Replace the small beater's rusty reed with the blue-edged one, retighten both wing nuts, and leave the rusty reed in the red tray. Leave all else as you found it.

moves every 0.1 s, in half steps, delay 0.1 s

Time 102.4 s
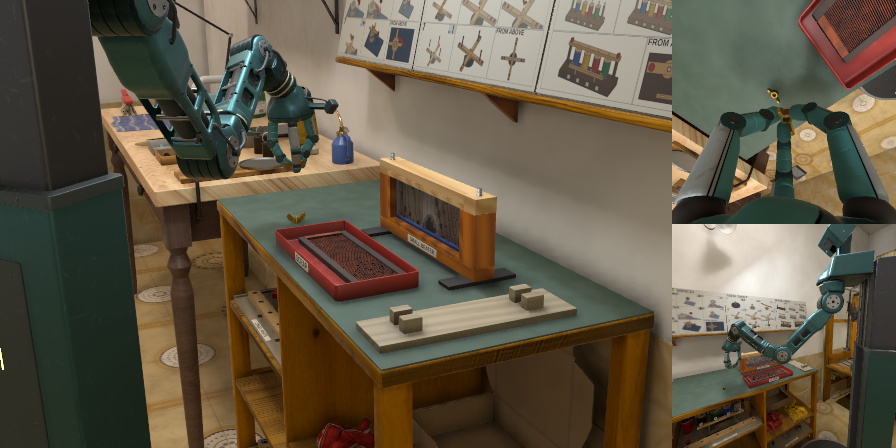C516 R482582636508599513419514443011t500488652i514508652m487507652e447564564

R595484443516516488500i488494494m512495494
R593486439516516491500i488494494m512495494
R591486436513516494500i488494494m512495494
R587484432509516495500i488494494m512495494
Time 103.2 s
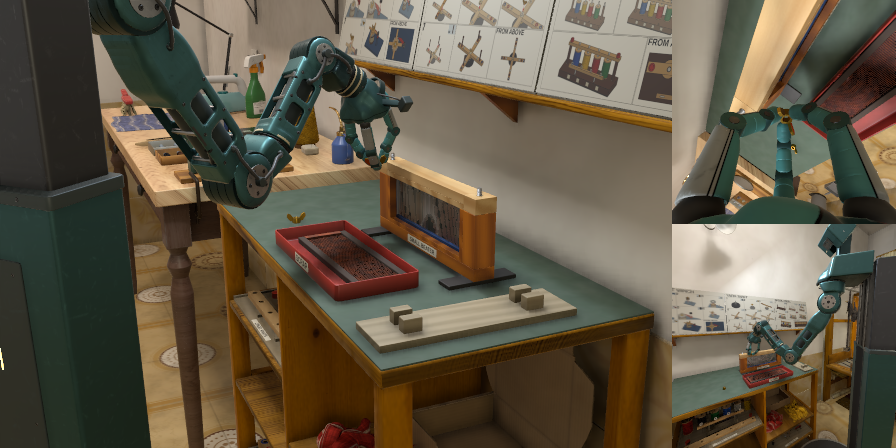C516 R521576607521595524410528468011t500488652i514508652m487507652e461569549

R566484412492516510500i487494493m513496494
R564484409491516511500i487494493m513496494
R562484408490516512500i487494493m513496494
R558486406488516514500i487494493m513496494
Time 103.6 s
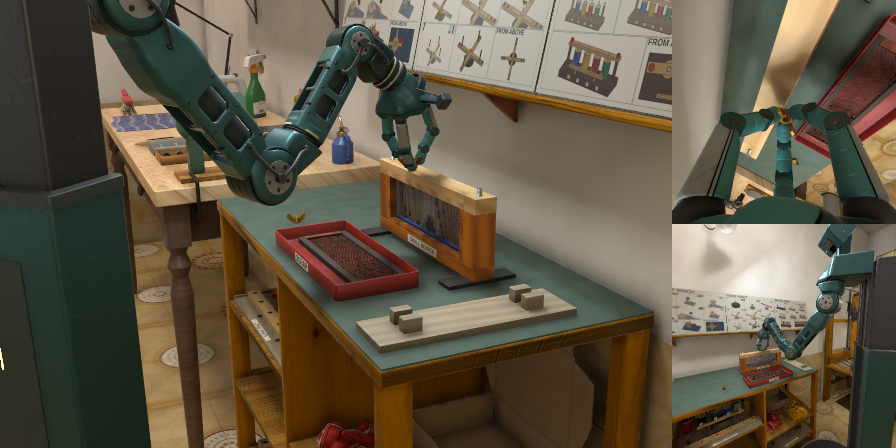C516 R535572588517597517405520478011t500488652i514508652m487507652e472565544

R558486406487516515500i487494493m513496494
R557486408487516515500i487494493m513496494
R557486411487516515500i487494493m513496494
R551486416488516514500i487494493m513496494
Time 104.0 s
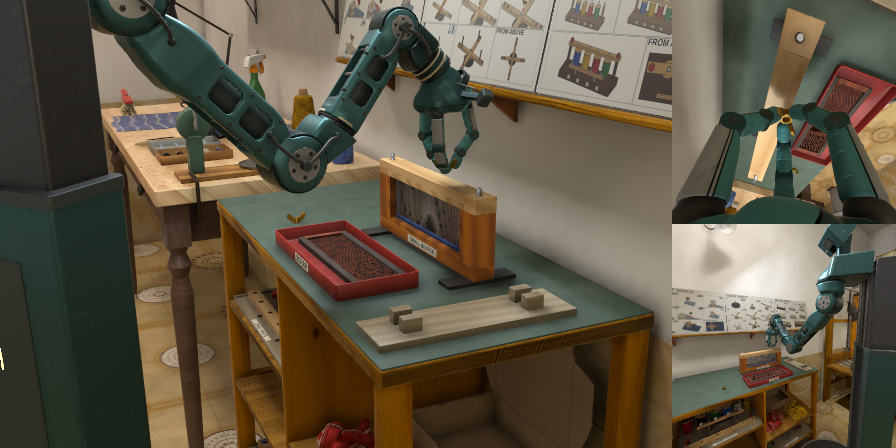C516 R547569567507600507401507488011t500488652i514508652m487507652e485558539

R540488434490512509500t500505498i487494493m513496494
R528492456494508505500i487494493m513496494
R514496477497504503500i487494493m513496494
Ri487494493m513496494
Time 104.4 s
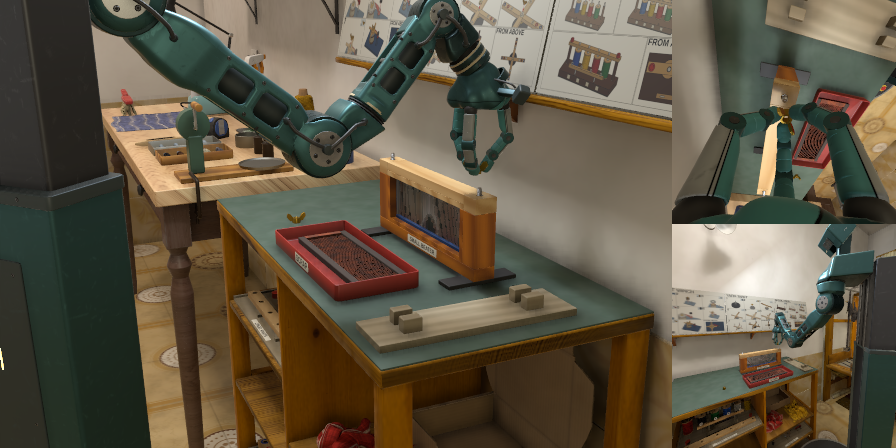C516 R555567554500600501400500496012t500488652i514508652m487507652e491553536

Ri487494493m513496494
Ri487494493m513496494
Ri487494493m513496494
Ri487494493m513496494
